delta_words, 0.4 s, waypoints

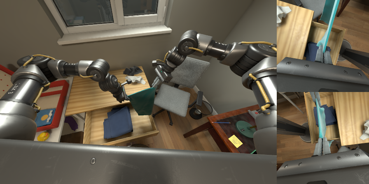R 104 459 384, -42 89 -16, -28 4 96, 4. L -74 542 335, 35 92 14, 27 5 -96, 3. Base. Head 3 54. Camera 1006, 0 81 58, 100 0 0

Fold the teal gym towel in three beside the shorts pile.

R right 16 down 14 near 18 cw 9 tipright 4 open 2 L left 12 up 38 away 9 tipnear 1 cw 9 tipleft 10 close 3 B499500500 E499500
